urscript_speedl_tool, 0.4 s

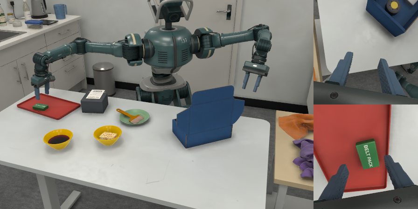R -631 718 1518, -17 98 7, -37 0 -93, 63. L 438 628 1367, -29 89 -35, -77 -1 64, 45. Base. Camera 811, -1 46 89, 100 2 0

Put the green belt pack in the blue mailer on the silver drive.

speedl(in_tool([-0.017, 0.005, 0.130, 0.00, 0.00, -0.02]), a=5) # right
rq_move(108) # right
speedl(in_tool([0.000, 0.000, 0.000, 0.00, 0.00, 0.00]), a=5) # left
rq_move(151) # left
set_base([0.000, 0.000, 0.000])
